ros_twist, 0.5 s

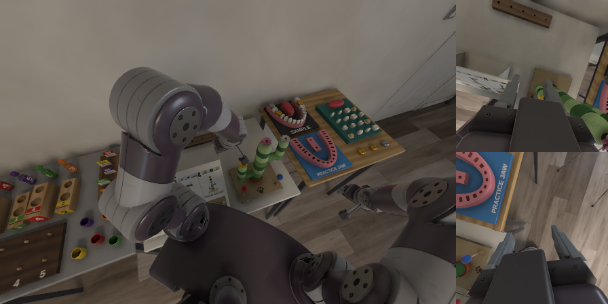R 410 -327 218, 40 -15 -90, -34 -94 1, 78. L 355 207 321, 26 28 -92, 77 -64 2, 52. Base. Head 25 57. Camera 6 29 888, 50 23 -84, 42 -91 0

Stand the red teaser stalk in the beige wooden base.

right_twist: {linear: {x: 0.000, y: 0.000, z: 0.000}, angular: {x: 0.00, y: 0.00, z: 0.00}}
right_gripper: {position: 0.078}
left_twist: {linear: {x: -0.054, y: 0.216, z: 0.035}, angular: {x: 0.04, y: -0.02, z: 0.02}}
left_gripper: {position: 0.052}
cmd_vel: {linear: {x: 0.000, y: 0.000}, angular: {z: 0.000}}
head: {pan: 0.00, tilt: 0.00}
